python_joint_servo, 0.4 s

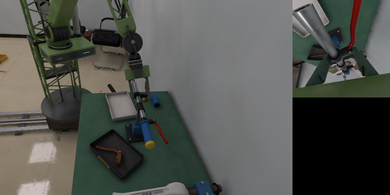R joints -4 36 107 -55 11 90, 939 21 170, 51 -12 -85, 51 84 18, 63. Torso joints 589. Camera 1390 -450 694, -52 58 -63, 68 73 12
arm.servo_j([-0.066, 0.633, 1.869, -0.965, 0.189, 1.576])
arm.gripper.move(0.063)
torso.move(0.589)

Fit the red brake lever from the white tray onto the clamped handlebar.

arm.servo_j([-0.068, 0.630, 1.872, -0.938, 0.201, 1.558])
arm.gripper.move(0.078)
